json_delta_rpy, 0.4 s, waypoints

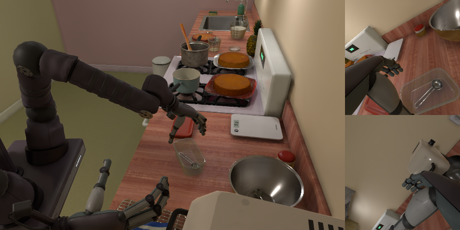R 509 -314 332, 43 89 13, 90 -43 -3, 114, tips 15 -24 137, 21 109 141, 4 109 141, -13 110 136, -28 111 118. L 641 81 110, 0 0 -100, -93 -38 0, 114, tips 16 24 137, 21 -109 141, 4 -110 140, -12 -110 136, -28 -107 120. Camera 597 -685 721, -1 83 -56, 100 -1 -3

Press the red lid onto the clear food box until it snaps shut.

{"right": {"position": {"x": 0.0, "y": 0.1, "z": 0.1}, "rotation": {"roll": -0.1, "pitch": -0.1, "yaw": 0.0}}, "left": {"position": {"x": -4.6, "y": 152.6, "z": -22.1}, "rotation": {"roll": 0.0, "pitch": 0.1, "yaw": -24.6}, "grip": 0.99, "thumb": {"thumb_x": 0.0, "thumb_y": -0.5, "thumb_z": 0.4}, "index": {"index_x": 0.1, "index_y": -0.2, "index_z": 0.0}, "middle": {"middle_x": -0.1, "middle_y": 0.1, "middle_z": 0.2}, "ring": {"ring_x": 0.0, "ring_y": -0.2, "ring_z": 0.0}, "little": {"little_x": -0.2, "little_y": -4.2, "little_z": -2.2}}}
